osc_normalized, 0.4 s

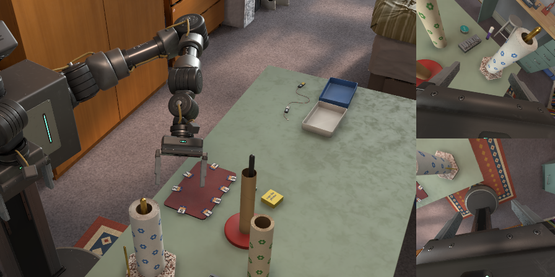R 357 -150 354, 0 0 -100, 0 -100 0, 110. L 501 202 216, 42 -64 -64, -75 -65 16, 110. Camera 1142 -539 1120, -47 64 -61, 81 59 -1

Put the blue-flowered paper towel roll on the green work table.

[0.000, 0.000, 0.000, 0.000, 0.000, 0.000, -1.00, -0.074, -0.167, -0.198, -0.196, -0.274, -0.293, -1.00]
